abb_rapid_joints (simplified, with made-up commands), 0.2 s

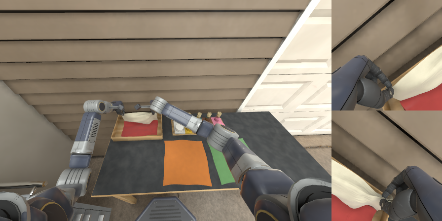R joints 2 60 -68 66 21 -64 57, 629 64 125, 12 10 -99, 99 10 13, 0, tips 15 39 123, 17 54 124, 7 45 62, -11 43 56, -22 42 51. L joints 37 41 -37 79 31 -67 -2, 630 266 124, 11 -9 -99, -99 10 -12, 0, tips 16 -40 123, 16 -55 124, 7 -45 63, -10 -43 56, -22 -42 51. Torso joints 609. Base. Camera 116 -2 671, 69 -3 -72, -4 -100 0
T_ROB_R: MoveAbsJ [2.5,60.3,-67.5,65.9,21.1,-64.0,57.0], v10, fine, tool0;
T_ROB_R: g_MoveTo 0.0;
T_ROB_R: Set_thumb [15.0,38.7,122.5];
T_ROB_R: Set_index [16.5,54.3,123.6];
T_ROB_R: Set_middle [6.7,44.8,62.5];
T_ROB_R: Set_ring [-10.5,42.9,56.1];
T_ROB_R: Set_little [-22.0,41.8,50.9];
T_ROB_L: MoveAbsJ [37.0,40.8,-37.4,78.5,31.4,-67.1,-2.1], v10, fine, tool0;
T_ROB_L: g_MoveTo 0.0;
T_ROB_L: Set_thumb [15.8,-40.3,122.7];
T_ROB_L: Set_index [16.4,-54.6,124.0];
T_ROB_L: Set_middle [6.7,-44.7,62.8];
T_ROB_L: Set_ring [-10.1,-43.3,55.7];
T_ROB_L: Set_little [-22.0,-41.9,50.8];
Set_torso [608.6];
Set_base [0.0,0.0,0.0];

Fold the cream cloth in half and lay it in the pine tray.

T_ROB_R: MoveAbsJ [3.9,57.6,-69.1,69.8,17.0,-64.5,59.7], v100, fine, tool0;
T_ROB_R: Set_thumb [16.2,47.5,119.5];
T_ROB_R: Set_index [17.5,46.3,120.4];
T_ROB_R: Set_middle [6.7,44.6,63.2];
T_ROB_R: Set_ring [-10.7,43.2,56.0];
T_ROB_R: Set_little [-21.3,41.1,51.2];
T_ROB_L: MoveAbsJ [39.2,36.7,-37.7,82.5,30.7,-66.2,-3.3], v100, fine, tool0;
T_ROB_L: Set_thumb [16.5,-49.4,119.5];
T_ROB_L: Set_index [18.4,-45.2,120.5];
T_ROB_L: Set_middle [6.6,-44.6,63.1];
T_ROB_L: Set_ring [-10.3,-43.5,55.6];
T_ROB_L: Set_little [-21.6,-41.9,50.7];
Set_base [0.0,-0.1,0.0];
